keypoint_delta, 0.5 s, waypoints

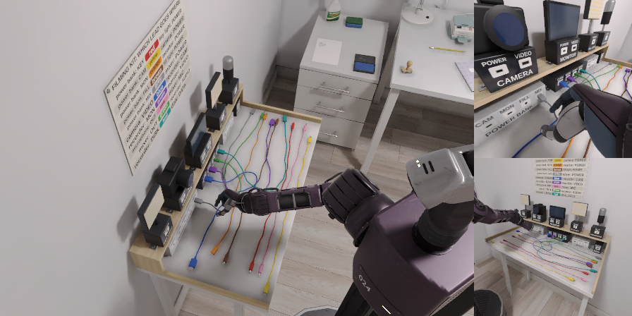R -66 1179 723, -62 77 -18, -18 8 98, 15, tips 12 20 104, 13 58 105, 6 36 62, -9 34 55, -18 33 50. Base. Camera 2048, 0 78 62, 100 0 0

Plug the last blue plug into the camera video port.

R444520501571501434531498411t500500500i500500500m500500500r500500500l500500500 B500500500
